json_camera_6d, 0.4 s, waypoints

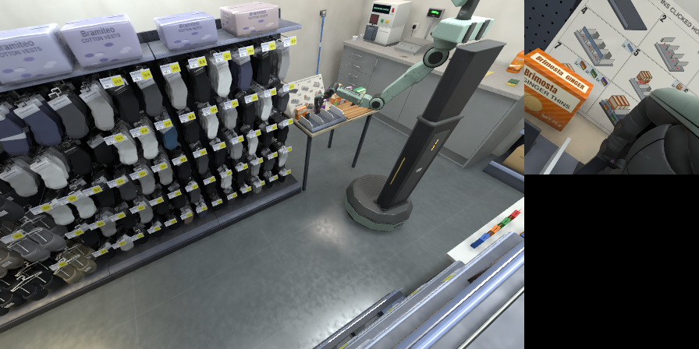R 506 -602 1955, 5 68 74, -46 -64 62, 0, tips 20 47 148, 31 63 150, 8 64 149, -14 52 67. Base. Camera 1900, -6 -70 -71
{"arm": {"position": [0.506, -0.602, 1.955], "rotation": [-0.888, 0.366, -0.277, -0.457, -0.639, 0.618], "gripper": 0.000, "thumb": [0.020, 0.047, 0.148], "index": [0.031, 0.063, 0.150], "middle": [0.008, 0.064, 0.149], "ring": [-0.014, 0.052, 0.067]}, "base": [0.000, 0.000, 0.000]}

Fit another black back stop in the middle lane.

{"arm": {"position": [0.509, -0.595, 1.961], "rotation": [-0.888, 0.363, -0.281, -0.457, -0.643, 0.614], "gripper": 0.000, "thumb": [0.023, 0.071, 0.138], "index": [0.028, 0.049, 0.144], "middle": [0.007, 0.053, 0.144], "ring": [-0.014, 0.052, 0.067]}, "base": [0.000, 0.000, 0.000]}
